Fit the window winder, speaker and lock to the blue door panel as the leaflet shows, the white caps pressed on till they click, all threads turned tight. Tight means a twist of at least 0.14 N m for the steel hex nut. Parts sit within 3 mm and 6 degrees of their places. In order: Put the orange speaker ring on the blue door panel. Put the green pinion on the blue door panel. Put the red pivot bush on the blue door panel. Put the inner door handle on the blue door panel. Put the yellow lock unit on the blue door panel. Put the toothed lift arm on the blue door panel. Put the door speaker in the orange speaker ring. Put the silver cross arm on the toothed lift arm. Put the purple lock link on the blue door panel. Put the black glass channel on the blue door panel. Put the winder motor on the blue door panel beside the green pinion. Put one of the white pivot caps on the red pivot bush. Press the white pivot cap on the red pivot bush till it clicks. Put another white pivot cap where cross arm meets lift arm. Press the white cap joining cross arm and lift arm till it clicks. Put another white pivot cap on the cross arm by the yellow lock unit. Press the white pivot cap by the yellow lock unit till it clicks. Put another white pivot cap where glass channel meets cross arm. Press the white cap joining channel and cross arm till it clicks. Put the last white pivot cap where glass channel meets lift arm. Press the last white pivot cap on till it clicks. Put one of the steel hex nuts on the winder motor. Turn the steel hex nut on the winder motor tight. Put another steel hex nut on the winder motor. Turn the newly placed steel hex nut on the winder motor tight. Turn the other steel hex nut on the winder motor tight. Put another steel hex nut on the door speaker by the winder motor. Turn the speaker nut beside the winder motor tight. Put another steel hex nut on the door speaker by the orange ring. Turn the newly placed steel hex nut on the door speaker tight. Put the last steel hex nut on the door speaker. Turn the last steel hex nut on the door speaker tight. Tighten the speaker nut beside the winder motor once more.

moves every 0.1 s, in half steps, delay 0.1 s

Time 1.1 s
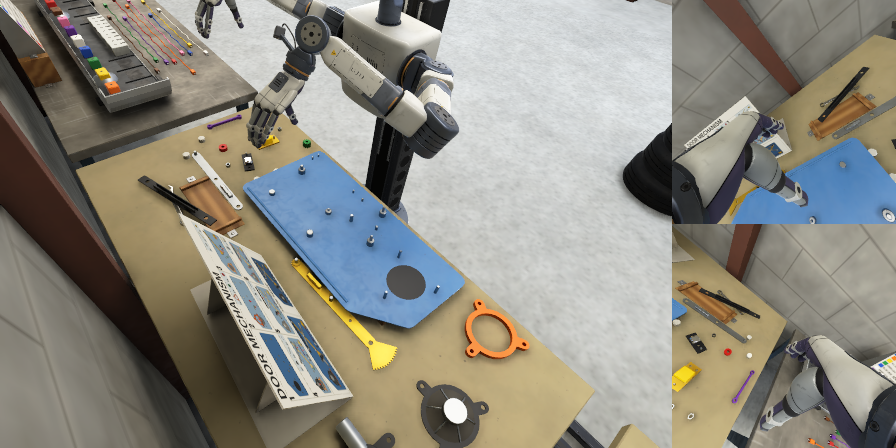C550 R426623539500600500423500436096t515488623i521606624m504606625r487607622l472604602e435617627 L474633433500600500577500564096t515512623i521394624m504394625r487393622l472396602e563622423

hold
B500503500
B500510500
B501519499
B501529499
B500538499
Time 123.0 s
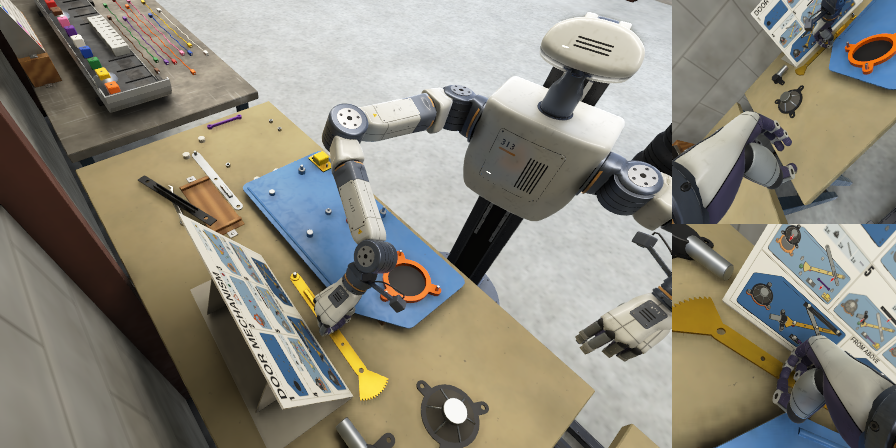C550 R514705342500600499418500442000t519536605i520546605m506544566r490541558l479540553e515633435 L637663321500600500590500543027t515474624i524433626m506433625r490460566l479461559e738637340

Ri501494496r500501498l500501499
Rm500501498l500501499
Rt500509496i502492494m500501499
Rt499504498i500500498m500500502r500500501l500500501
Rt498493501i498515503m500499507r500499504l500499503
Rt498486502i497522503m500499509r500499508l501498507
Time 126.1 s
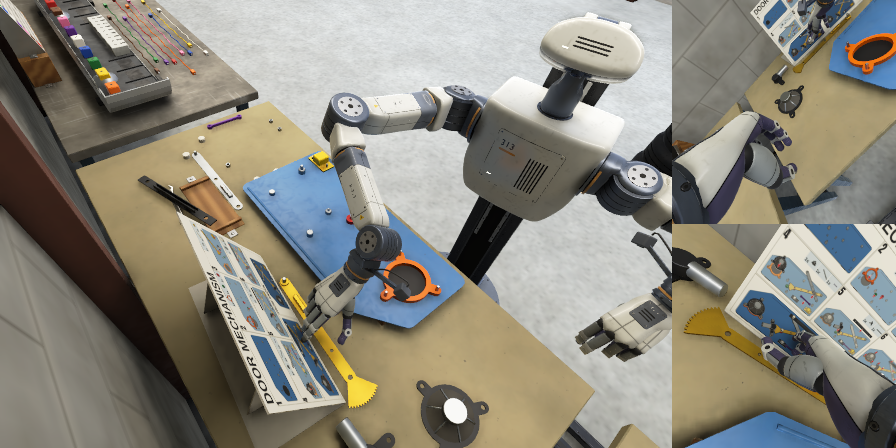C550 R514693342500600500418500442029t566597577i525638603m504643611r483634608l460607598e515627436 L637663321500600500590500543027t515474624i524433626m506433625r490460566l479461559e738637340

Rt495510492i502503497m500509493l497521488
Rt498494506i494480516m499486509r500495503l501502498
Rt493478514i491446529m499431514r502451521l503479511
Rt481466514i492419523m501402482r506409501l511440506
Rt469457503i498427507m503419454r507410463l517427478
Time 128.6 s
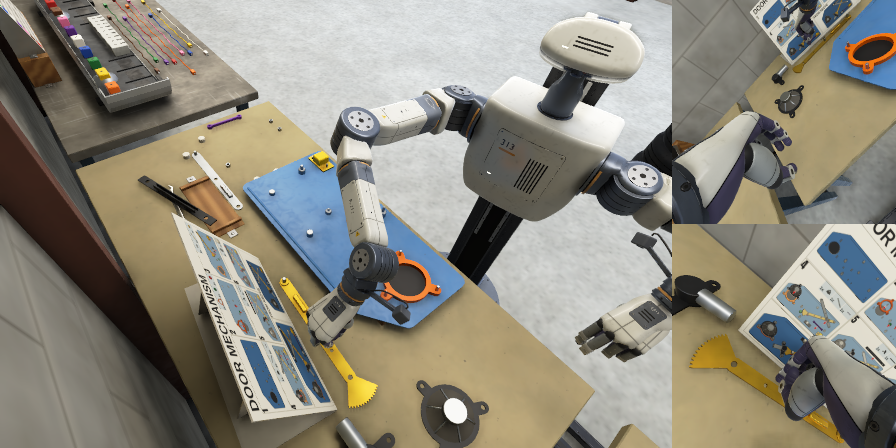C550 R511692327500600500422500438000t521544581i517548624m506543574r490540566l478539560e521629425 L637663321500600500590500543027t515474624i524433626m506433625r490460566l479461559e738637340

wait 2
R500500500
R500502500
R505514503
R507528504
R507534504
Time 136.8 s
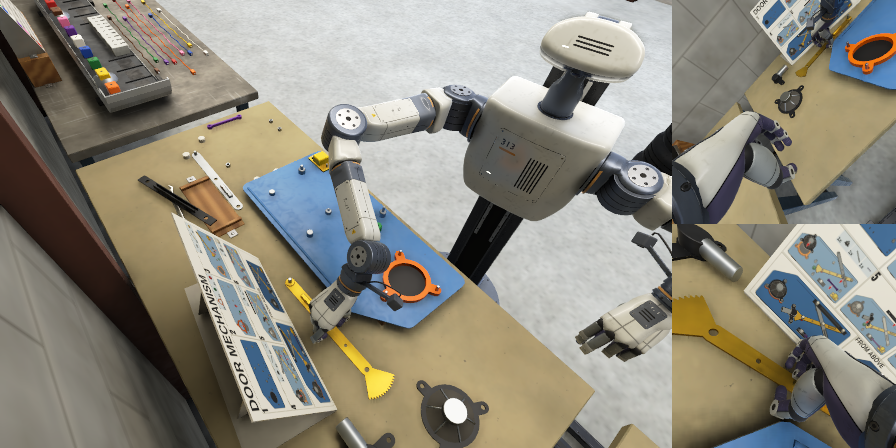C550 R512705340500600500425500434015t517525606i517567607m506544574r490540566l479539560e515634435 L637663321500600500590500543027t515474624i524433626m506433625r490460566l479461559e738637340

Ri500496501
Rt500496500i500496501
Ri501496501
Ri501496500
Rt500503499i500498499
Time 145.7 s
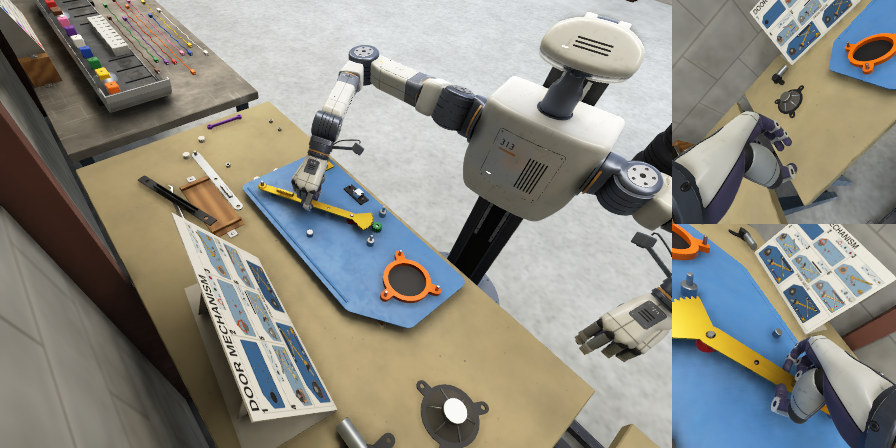C550 R497695429496600491461490408012t517527608i519563609m506545563r490543556l478541551e533643534 L637663321500600500590500543027t515474624i524433626m506433625r490460566l479461559e738637340

hold
hold
hold
R500504500t501506497i501490495
Rt500502499i500496498
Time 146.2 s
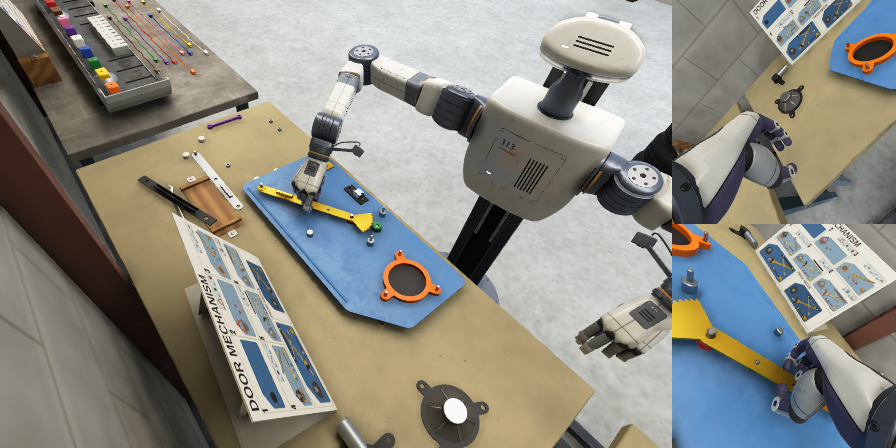C550 R497695429496600491461490408011t516528606i519564610m506545563r490543556l478541551e533643534 L637663321500600500590500543027t515474624i524433626m506433625r490460566l479461559e738637340

Rt500499500i500501500
Rt500496500i500503499
Rt500493502i500505500
Rt500492501i499510499m500499505r500498503l500500502
Rt500496500i498507499m500498507r500499503l501498506
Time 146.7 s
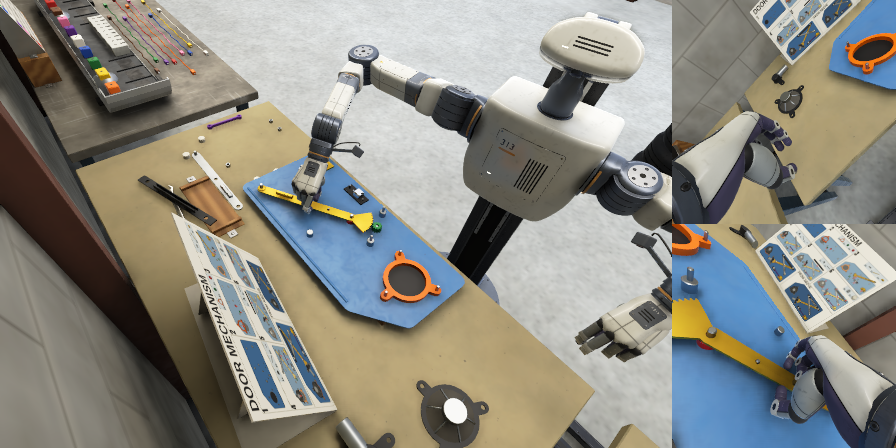C550 R497696429496600491461491408020t516522608i518570609m506545564r490543556l478541552e533643534 L637663321500600500590500543027t515474624i524433626m506433625r490460566l479461559e738637340

Rt500499499i498503499m500498508r500498506l501498505
Rm500500506r500499503l500499502
Rl500500502
Rm500501502r500498503
hold
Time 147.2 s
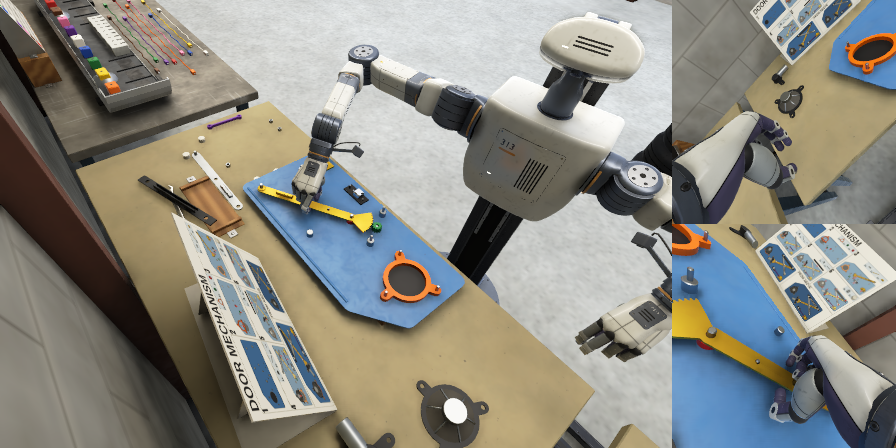C550 R497696429496600491461490408022t516521607i516573608m506544573r490541562l478539557e533643534 L637663321500600500590500543027t515474624i524433626m506433625r490460566l479461559e738637340

R500496500m500500501r500499503l501500502
R500480500r500500502
R500458500
R500432500r500501501
R500416500
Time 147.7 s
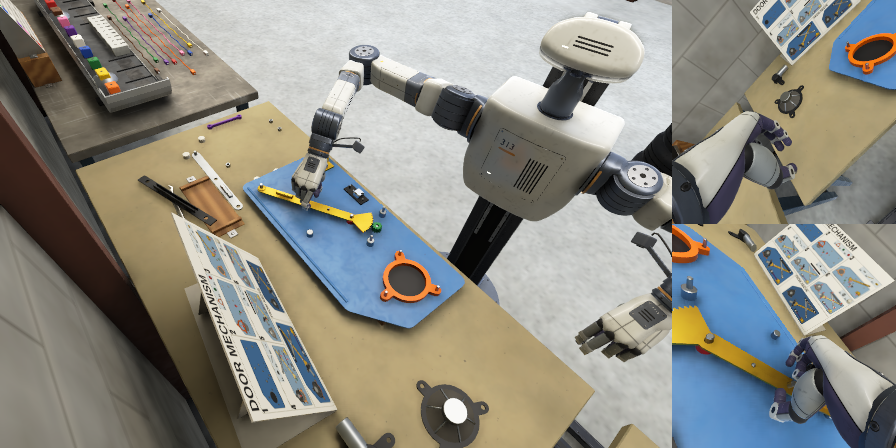C550 R497686429496600491461490408022t516521607i516573608m506544574r490540565l479539559e533643534 L637663321500600500590500543027t515474624i524433626m506433625r490460566l479461559e738637340

R500422500
R500440500e493502492
R500468500e497506497
R500488500
hold
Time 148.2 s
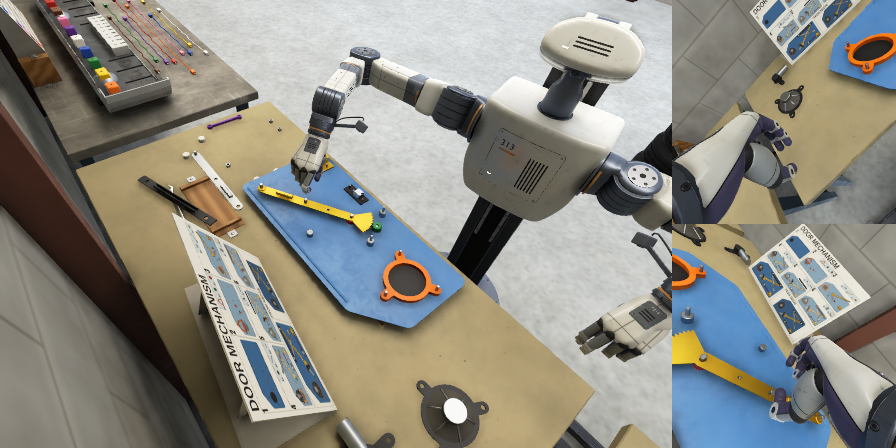C550 R497676429496600491461490408022t516521607i516573608m506544574r490540566l479539559e533643533 L637663321500600500590500543027t515474624i524433626m506433625r490460566l479461559e738637340

hold
hold
R514490492504498499500 L481504491500498500500t500512500i500488500m500488500
R532478480508494498500 L457508484500494500500t500517500i500482500m500482500
R556464464511490497500 L428514470500490500500
R574460455513486494500 L409518461500488500500
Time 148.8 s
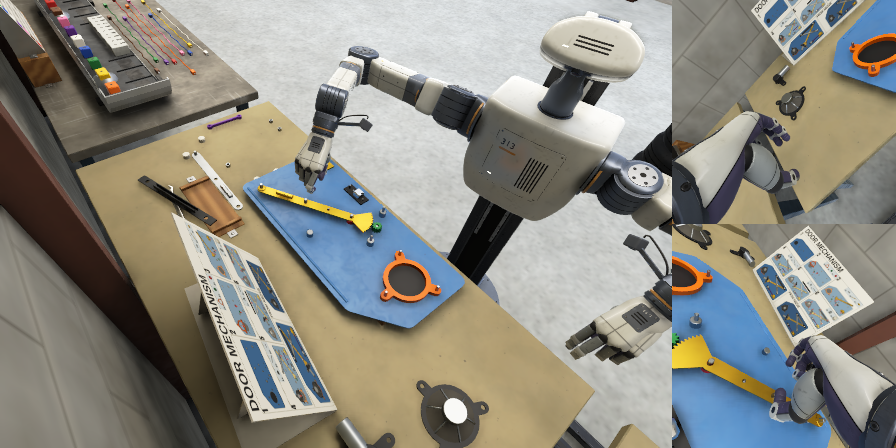C550 R503672426498600495464495407022t516521607i516573608m506544574r490540566l479539559e529641530 L630664318500600500589500546056t514488624i524417626m506417625r490460566l479461559e730640333

R584458454509486495500 L392522455500486500500
R581460459506486498500 L386522453498486501500
R564468468502490499500 L381522452498484501500
R544478478500492500500 L379522451498484501500e379520459
R522490489499496498500 L379522451498484501500
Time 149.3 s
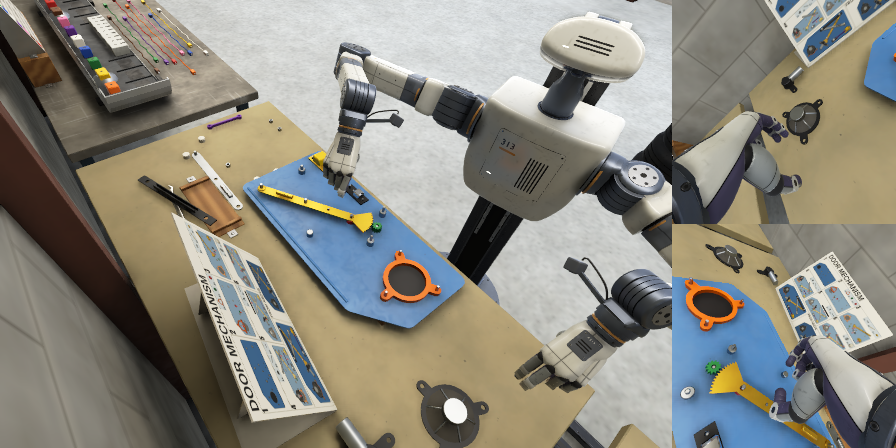C550 R520664417499600500474500404022t516521607i516573608m506544574r490540566l479539559e522635521 L602670307500600501583499556062t514491624i524415626m506415625r490460566l479461559e701648319

L381522452498484501500
L390520456498486501500
R500500500 L402524459498486501500
L430526469498490501500
L456532480499494502500
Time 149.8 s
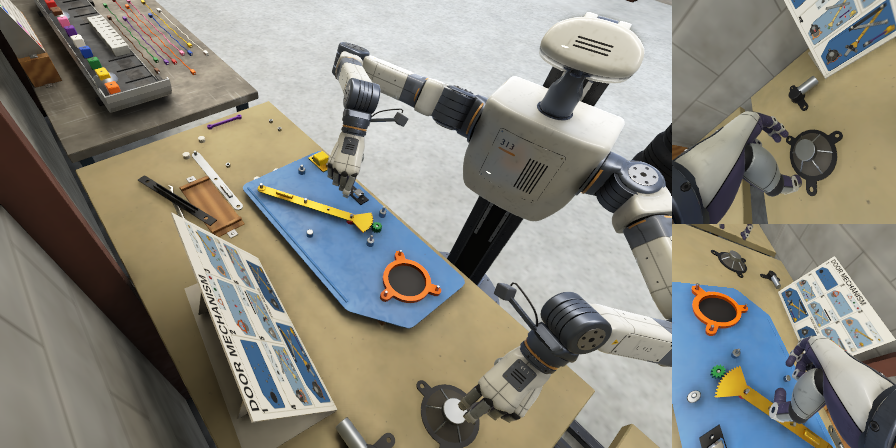C550 R521663417500600500474500403022t516521607i516573608m506544574r490540566l479539559e522634521 L577676297501600500576499566062t514491624i524415626m506415625r490460566l479461559e675651316

L480540489
L493546496
L498546499
L499540498
L500526500e504504501
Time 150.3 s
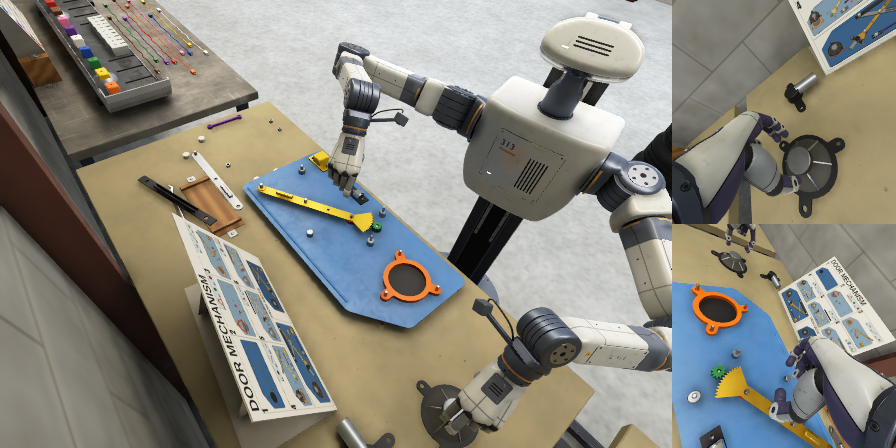C550 R521663417500600500474500403022t516521607i516573608m506544574r490540566l479539559e522634521 L574686295500600500575500566062t514491624i524415626m506415625r490460566l479461559e673656317

hold
hold
hold
hold
L502510499
L502520501499498498500
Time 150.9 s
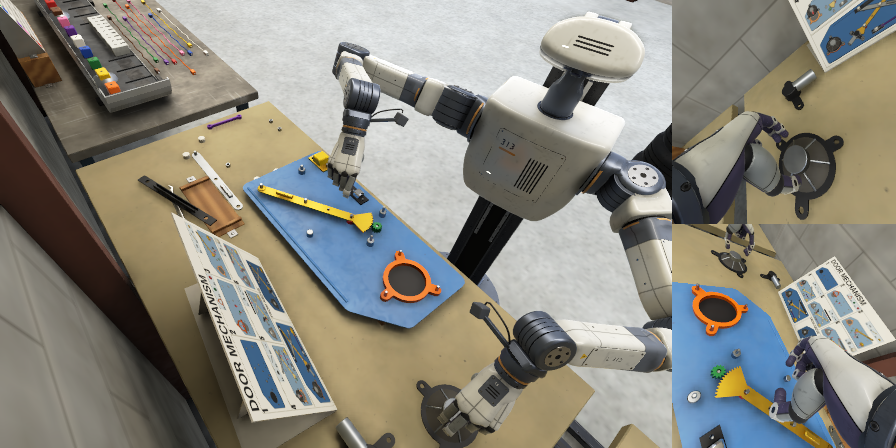C550 R521663417500600500474500403022t516521607i516573608m506544574r490540566l479539559e522634521 L574688295500600500575500566062t514491624i524415626m506415625r490460566l479461559e674655317

L502526501
L500524500
L500524500
L500520500
L500512500
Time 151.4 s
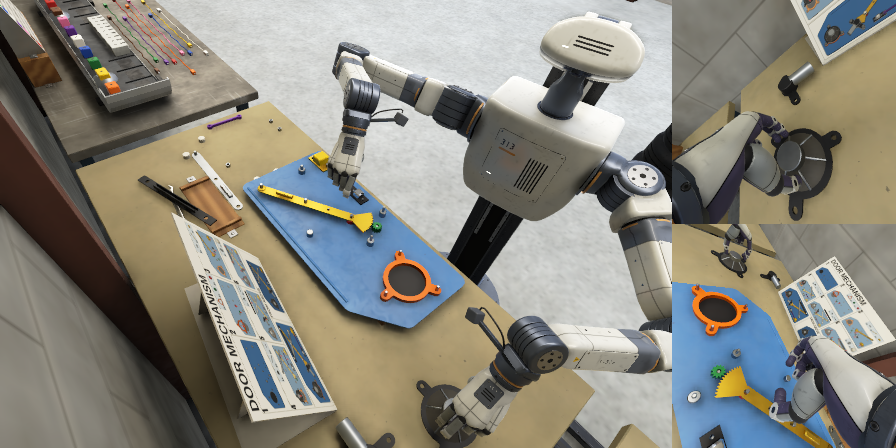C550 R521663417500600500474500403022t516521607i516573608m506544574r490540566l479539559e522634521 L574694295501600500574500567062t514491624i524415626m506415625r490460566l479461559e674658318

hold
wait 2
Lt501494500i500504500m500505500
hold
Li500504500m500505500
Lt500496500i500505500m500505500
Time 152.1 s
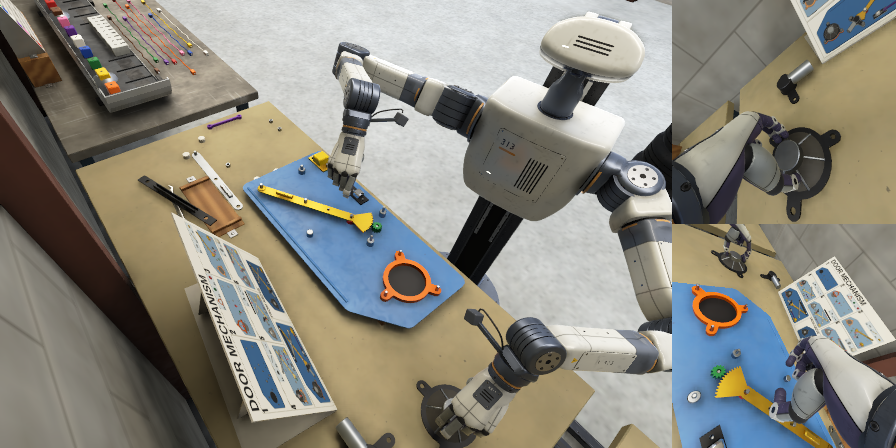C550 R521663417500600500474500403022t516521607i516573608m506544574r490540566l479539559e522634521 L574694295501600500574500567052t515486624i524418626m506419625r490460566l479461559e674658318

Lt500496500i500505500m500505500
Li500505500m500505500
Lt500496500i500505500m500505500
Lt500501500i500505500m500505500
Lt500496500i500503500m500502500
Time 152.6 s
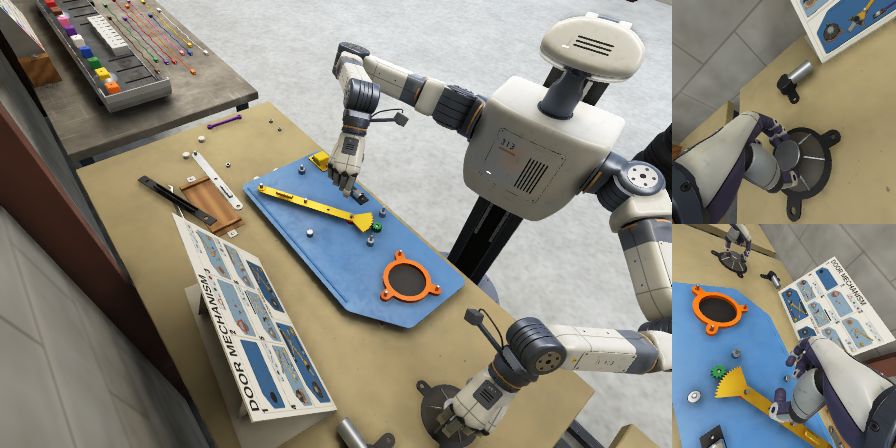C550 R521663417500600500474500403022t516521607i516573608m506544574r490540566l479539559e522634521 L574694295501600500574500567044t515484625i524425626m506426625r490460566l479461559e674658318

Lt501483497i499508498m500506498r500499498l500499498
Lt502470493i499512497m500511496r500500497l500500497
Lt503468491i499514497m500513496
Lt503467490i498517496m499515495r500500497l501500498
Lr500500497l501499498
Li498517496l501499498
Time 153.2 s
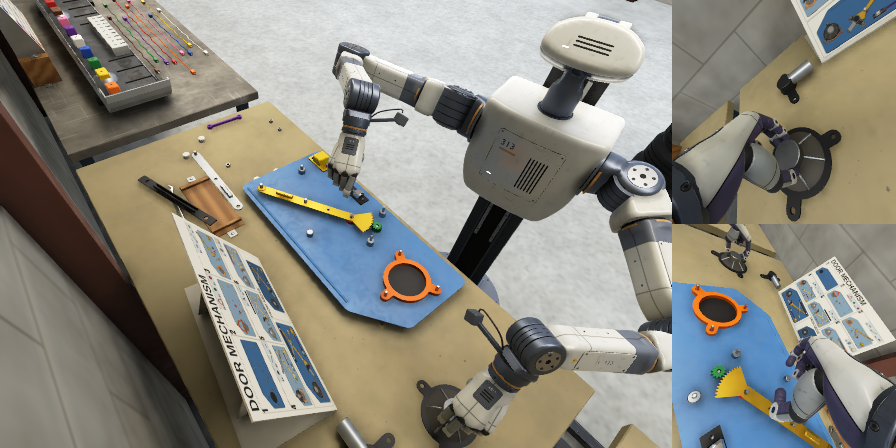C550 R521663417500600500474500403022t516521607i516573608m506544574r490540566l479539559e522634521 L574694295501600500574500567040t515481624i523426625m506427625r490460561l479460555e674658318

Lm500515495r500500497l500500498
hold
Lt503469491r500499497l500500498
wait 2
L500484500r499499498l500499499
L500464500
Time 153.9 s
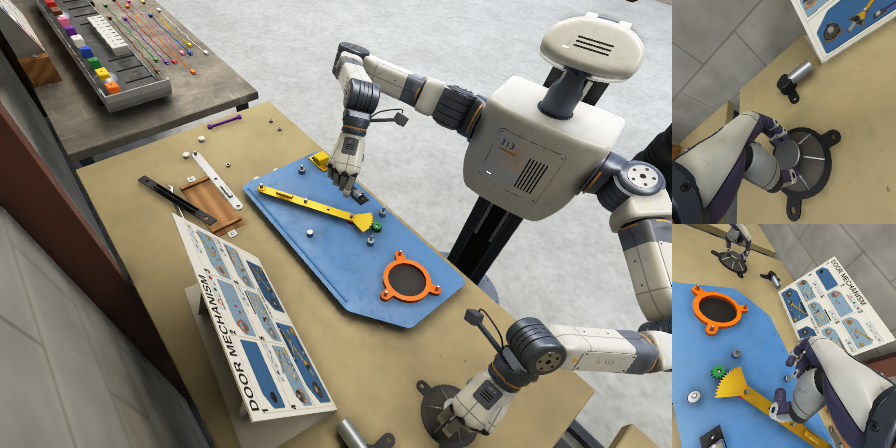C550 R521663417500600500474500403022t516521607i516573608m506544574r490540566l479539559e522634521 L574694295501600500574499567040t515481624i524426625m506427625r490459558l479460552e674658318

L498436501
L499416504r500499499l500499499
L496408516500504500500
L493412533500508500500
L486438565500514500500e486468496
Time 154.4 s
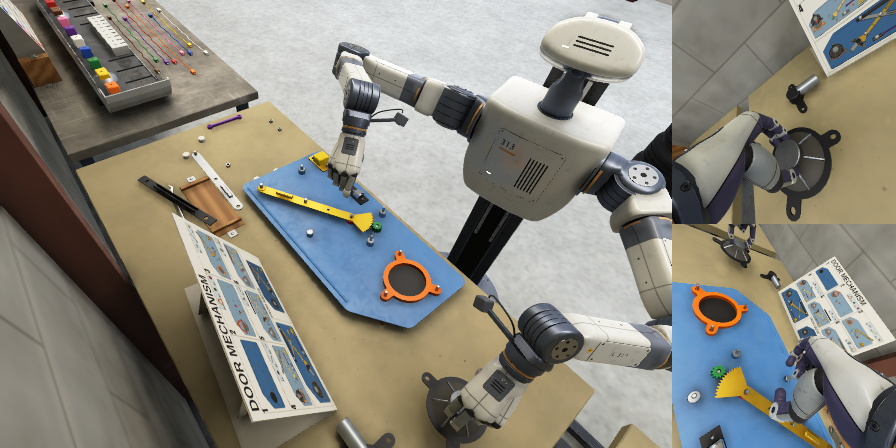C550 R521663417500600500474500403022t516521607i516573608m506544574r490540566l479539559e522634521 L573675298501600500576500565040t515481624i524426625m506427625r490458556l478458551e672651317

L480466594500520500500
L476488614500526500500
L474496621500528500500
L474500623500528500500
L473500625500528500500
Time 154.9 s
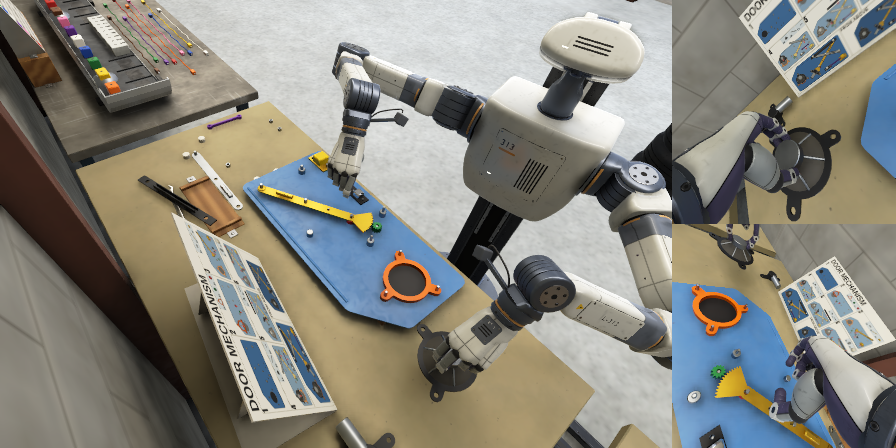C550 R521663417500600500474500403022t516521607i516573608m506544574r490540566l479539559e522634521 L568671324500600499588500548040t515481624i524426625m506427625r490458556l478458551e666650317

L475498625500526500500
L475498625501526498500
L475498625502528499500e438496517
L474498623502528499500e440494516
L476500614500526500500
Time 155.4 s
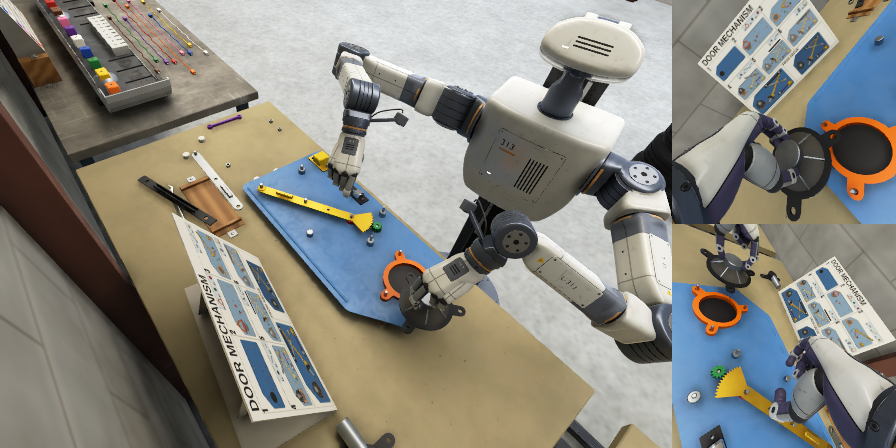C550 R521663417500600500474500403022t516521607i516573608m506544574r490540566l479539559e522634521 L562671355501600499596500527040t515481624i524426625m506427625r490458556l478458551e652650320

L480504600500522500500
L487512567500514500500
L494524535500508500500
L498534513
L499536504
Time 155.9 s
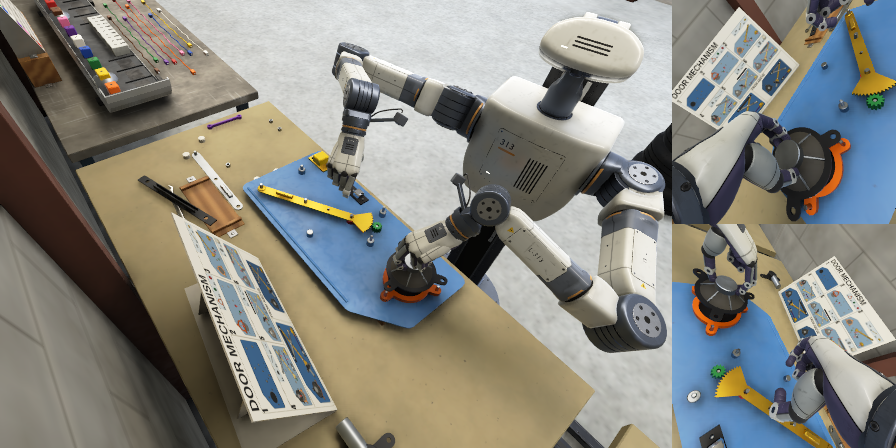C550 R521663417500600500474500403022t516521607i516573608m506544574r490540566l479539559e522634521 L558676370501600498599500516040t515481624i524426625m506427625r490458556l478458551e644652324

L500524500
hold
hold
hold
L502500501502500499500
L504504501
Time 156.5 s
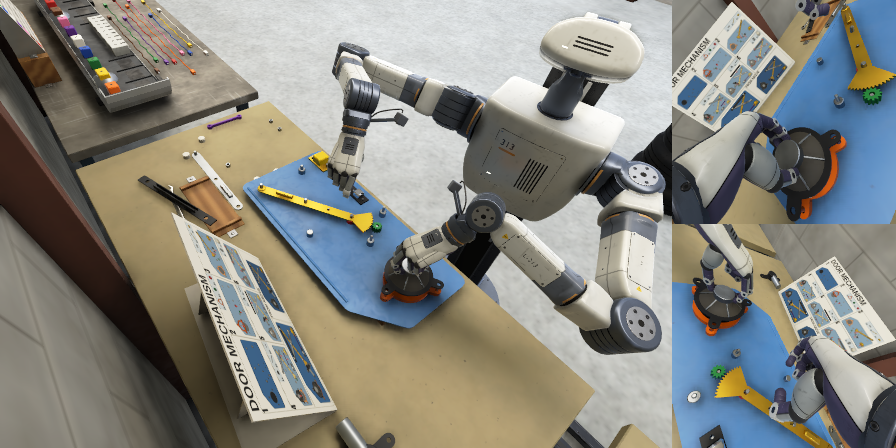C550 R521663417500600500474500403022t516521607i516573608m506544574r490540566l479539559e522634521 L559679370501600499599500516040t515481624i524426625m506427625r490458556l478458551e645654324

hold
hold
hold
L499502502
L499508502
L501514502
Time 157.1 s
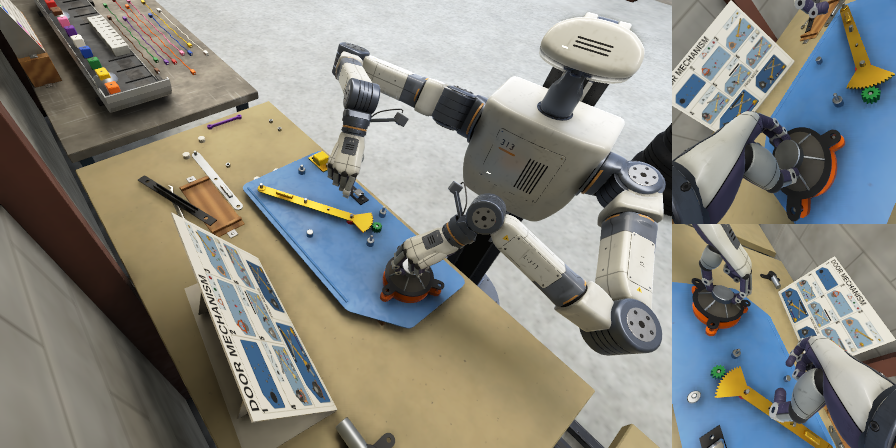C550 R521663417500600500474500403022t516521607i516573608m506544574r490540566l479539559e522634521 L559680371501600499599499516040t515481624i524426625m506427625r490458556l478458551e645655324

L500518500
L500520500
L500520500
hold
hold
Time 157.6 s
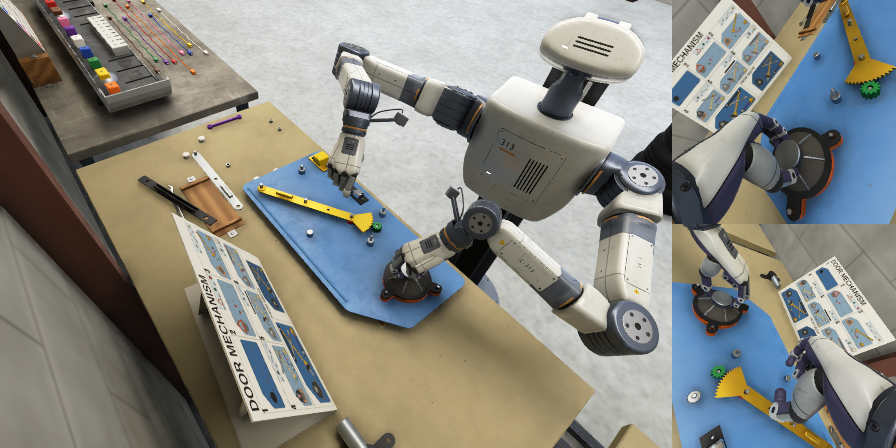C550 R521663417500600500474500403022t516521607i516573608m506544574r490540566l479539559e522634521 L559685370501600500599499516040t515481624i524426625m506427625r490458556l478458551e646658324

hold
L500500500t502476494i498513498m500512497r500499500
Lt501492499i499504499m500504499
Lt500501500i500499500m500499500r500501500
Lt500503500i500497500m500497500r500501500
Lt500504500i500495500m500495500
Lt500511500i500489500m500488500r500501504l500502504
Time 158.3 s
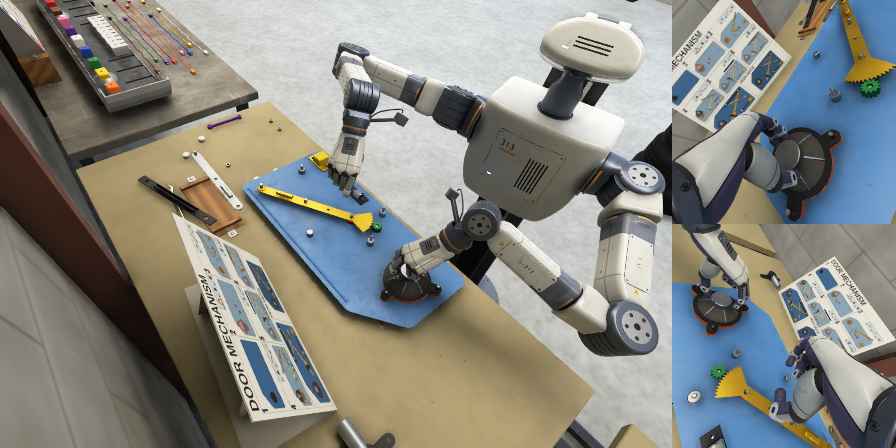C550 R521663417500600500474500403022t516521607i516573608m506544574r490540566l479539559e522634521 L559685370501600499599499516046t515484624i524422625m506424625r490458556l478458551e646658324

Lt500508500i500493500m500492500l500501503
Lt500505500r500501507l501502506
hold
Lt500499500r500500504l500500503
Lr500500502l500500502
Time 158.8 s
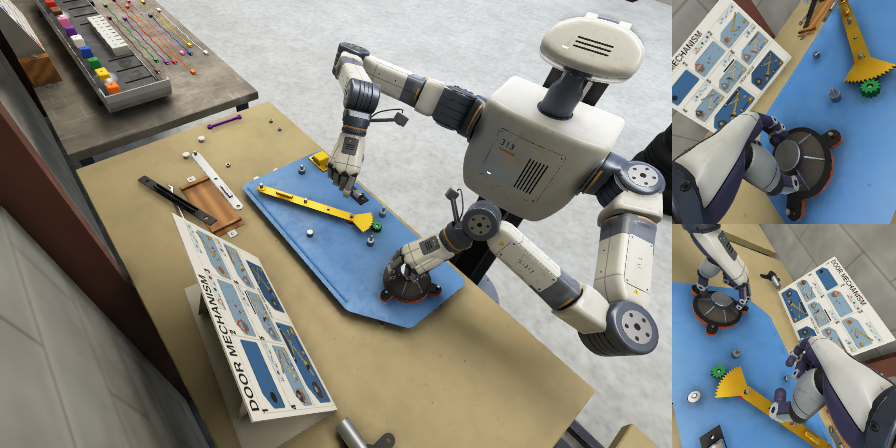C550 R521663417500600500474500403022t516521607i516573608m506544574r490540566l479539559e522634521 L559685370501600499599499516061t515491625i524415625m506416625r490460565l478461558e646658324

Lr500500502l500500502
L500498500
L500486500
L500468500
L500450500
L500442500
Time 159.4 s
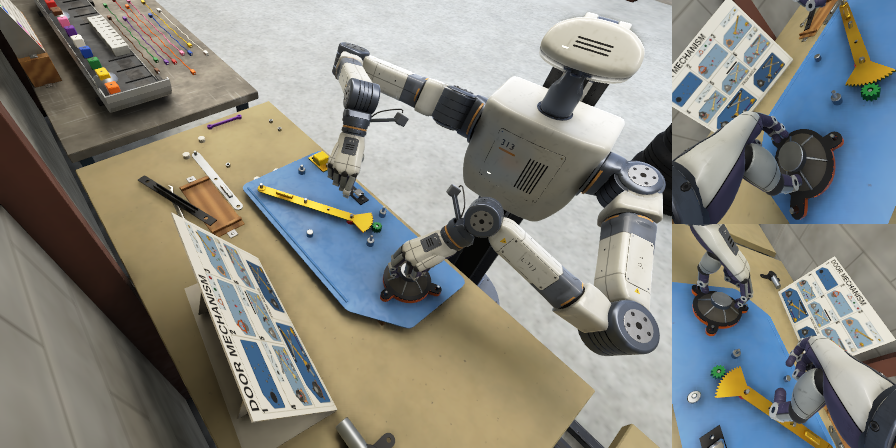C550 R521663417500600500474500403022t516521607i516573608m506544574r490540566l479539559e522634521 L559680370501600499599499516061t515491625i524415625m506416625r490460566l478461559e645655324

L500446500
L500458500
L500476500
hold
hold
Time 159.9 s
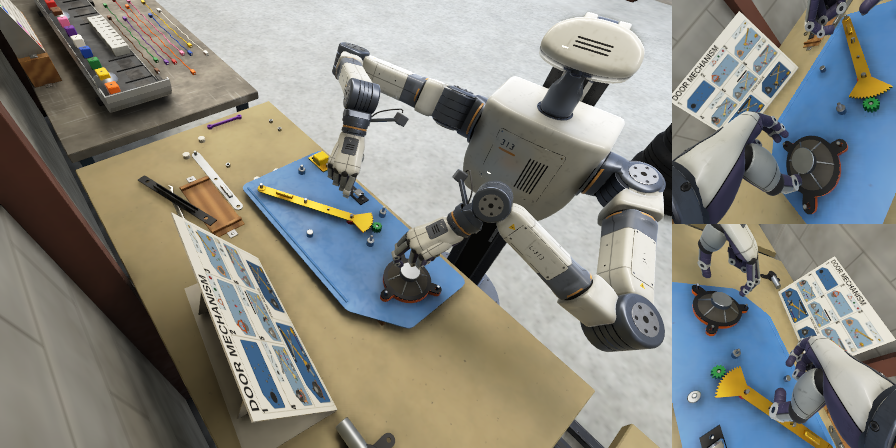C550 R521663417500600500474500403022t516521607i516573608m506544574r490540566l479539559e522634521 L559671370501600499599499516061t515491625i524415625m506416625r490460566l478461559e643650324

hold
L521498487500498500500e524496489
L544496472500496500500e548494479
L575492452501492502500
L596490437502490501500
L612490428502488499500
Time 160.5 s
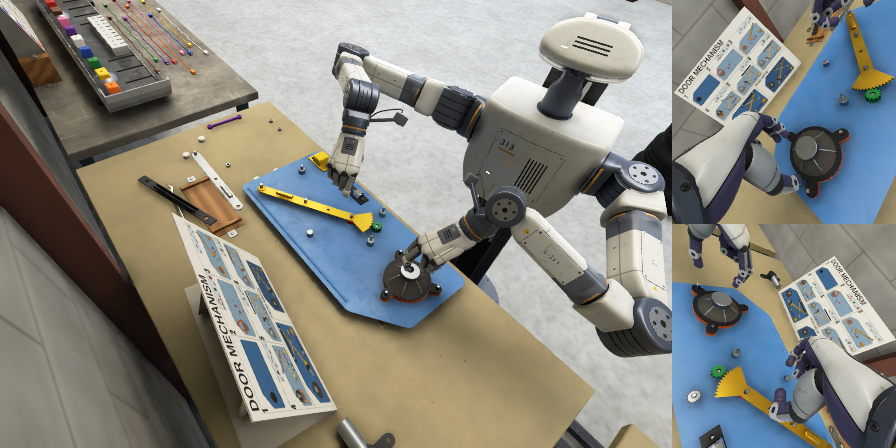C550 R521663417500600500474500403022t516521607i516573608m506544574r490540566l479539559e522634521 L571670362500600500598500520061t515491625i524415625m506416625r490460566l478461559e657650319

L619490424500488500500
L623488423500488500500
L621488424500488500500
L622488421500486500500e667480520
L622490421499486498500
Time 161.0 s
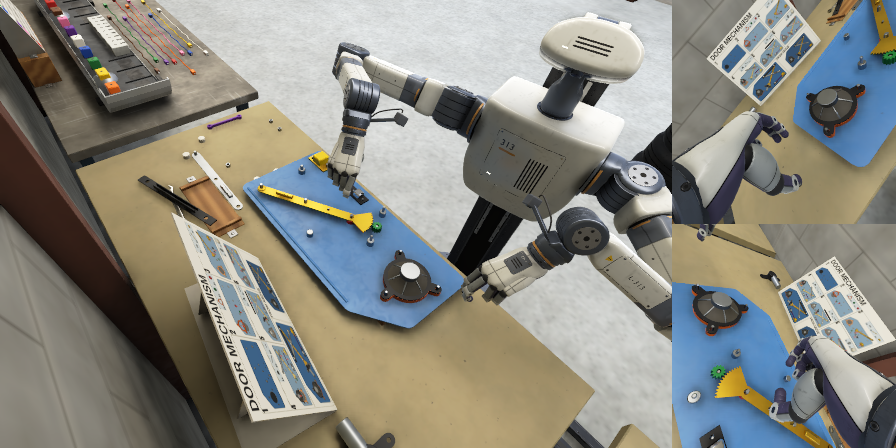C550 R521663417500600500474500403022t516521607i516573608m506544574r490540566l479539559e522634521 L601667343499600500595501531061t515491625i524415625m506416625r490460566l478461559e695649318

L623488423501488498500
L620488426501488498500
L610488429500488500500
L601490434500488500500
L577492450500492500500
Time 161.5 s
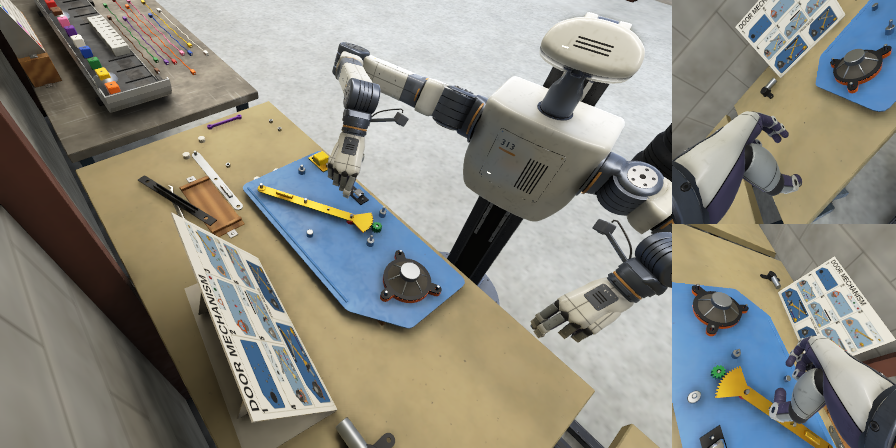C550 R521663417500600500474500403022t516521607i516573608m506544574r490540566l479539559e522634521 L630664325499600501592500540061t515491625i524415625m506416625r490460566l478461559e731641334

L552494465500494500500
L526498482
L510500493
hold
hold
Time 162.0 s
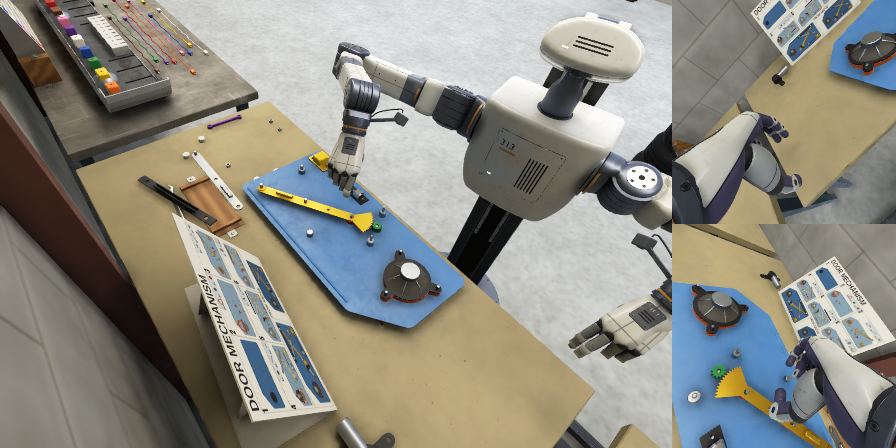C550 R521663417500600500474500403022t516521607i516573608m506544574r490540566l479539559e522634521 L637664321499600501590500543061t515491625i524415625m506416625r490460566l478461559e738637340

B500497495
B498487481
B495475463
B493465449
B494461445
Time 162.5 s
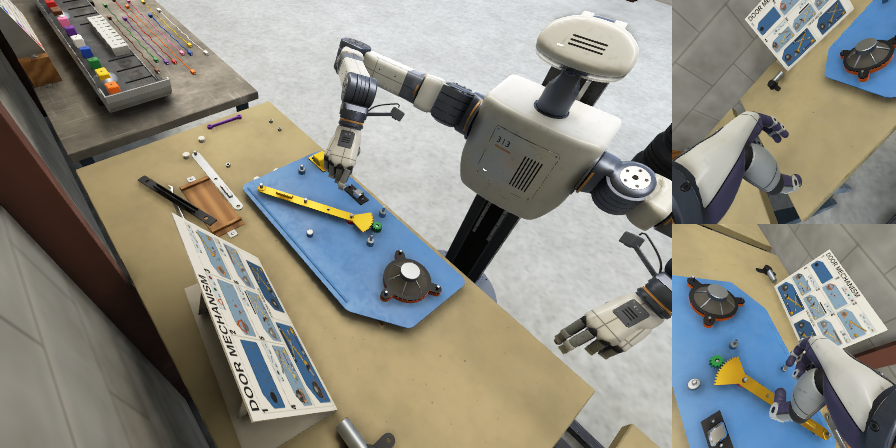C550 R513663435500600500465500406022t516521607i516573608m506544574r490540566l479539559e523634539 L619664329499600501594500534061t515491625i524415625m506416625r490460566l478461559e722637339

B496464450
B498475464
L506504492500500500500 B500489483
hold
hold
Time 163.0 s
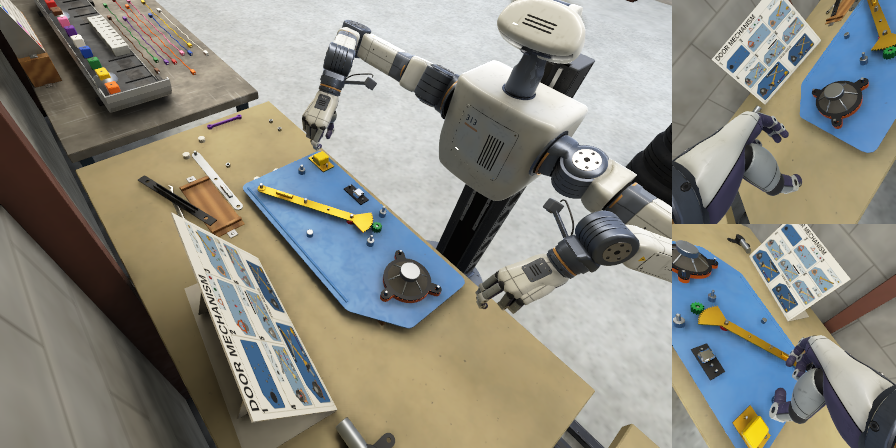C550 R504663460500600499455500411022t516521607i516573608m506544574r490540566l479539559e526634561 L597663342500600500597500523061t515491625i524415625m506416625r490460566l478461559e701637339

L501500498
hold
L497498505
hold
hold
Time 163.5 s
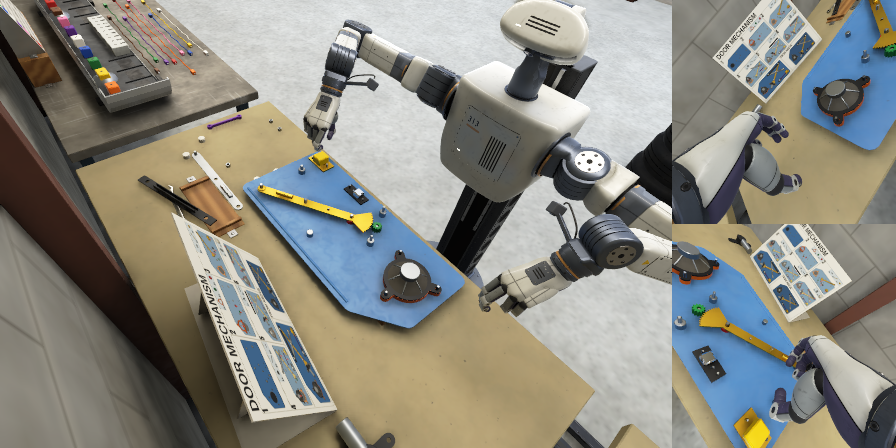C550 R504663459500600500455500411022t516521607i516573608m506544574r490540566l479539559e526634560 L598663341500600500597500523061t515491625i524415625m506416625r490460566l478461559e701637339

hold
hold
hold
Ri500500501
Rt501496507i499506509
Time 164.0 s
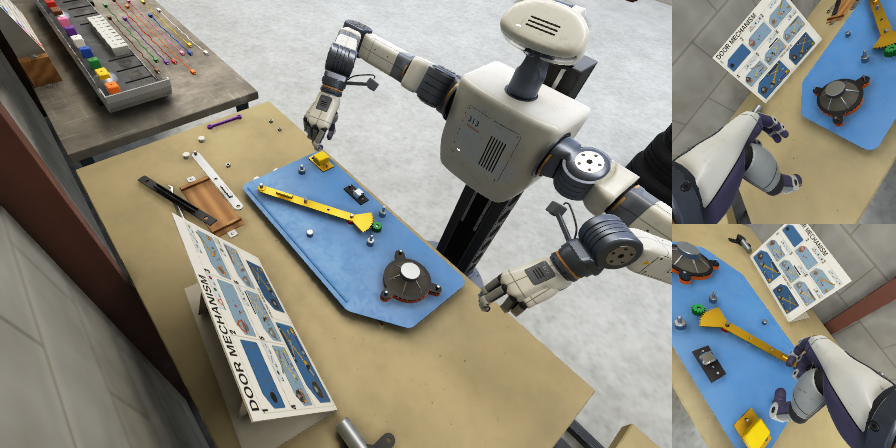C550 R504663458500600500455500411022t516521607i516573609m506544574r490540566l479539559e526634560 L598664341500600500597500523061t515491625i524415625m506416625r490460566l478461559e701637339

Rt502485516i498518516
Rt502475516i499525514
Rt498472509i500524506
Rt498481501
Rt498491499i501506499
